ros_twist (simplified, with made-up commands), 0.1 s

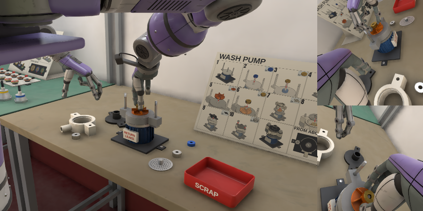R 467 2 128, 0 0 -100, 68 73 -1, 29, tips 15 25 125, 24 68 125, 6 68 125, -10 40 66. L 419 222 122, 0 0 -100, -58 82 0, 96, tips 15 10 123, 23 -104 125, 6 -104 125, -10 -40 66. Base. Camera -167 -525 416, 77 55 -33, 59 -81 3

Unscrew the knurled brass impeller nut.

right_twist: {linear: {x: 0.000, y: 0.000, z: 0.000}, angular: {x: -0.02, y: -0.01, z: -1.55}}
right_gripper: {position: 0.028}
right_thumb: {thumb_x: 0.000, thumb_y: 0.000, thumb_z: 0.000}
right_index: {index_x: 0.000, index_y: 0.000, index_z: 0.000}
right_middle: {middle_x: 0.000, middle_y: 0.000, middle_z: 0.000}
right_ring: {ring_x: 0.000, ring_y: 0.000, ring_z: 0.000}
left_twist: {linear: {x: 0.000, y: 0.000, z: 0.000}, angular: {x: 0.00, y: 0.00, z: 0.00}}
left_gripper: {position: 0.096}
left_thumb: {thumb_x: 0.000, thumb_y: 0.000, thumb_z: 0.000}
left_index: {index_x: 0.000, index_y: 0.000, index_z: 0.000}
left_middle: {middle_x: 0.000, middle_y: 0.000, middle_z: 0.000}
left_ring: {ring_x: 0.000, ring_y: 0.000, ring_z: 0.000}
cmd_vel: {linear: {x: 0.000, y: 0.000}, angular: {z: 0.00}}
